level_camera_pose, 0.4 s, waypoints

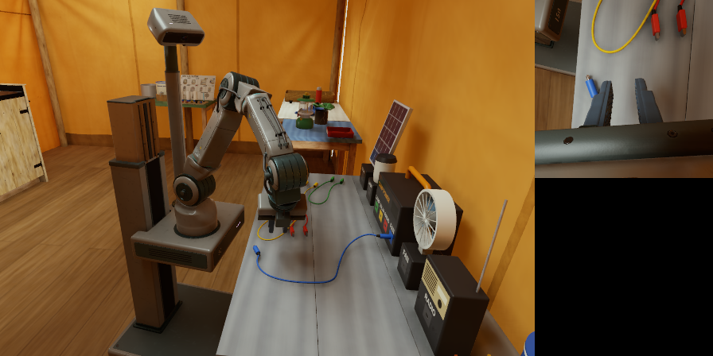R 37 429 724, -4 87 49, 100 1 6, 25. Base. Camera 511, 1 37 93, 100 -2 0
R509607431496587549600501506025 B500500500

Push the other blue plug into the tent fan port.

R498615429483587546594501533024
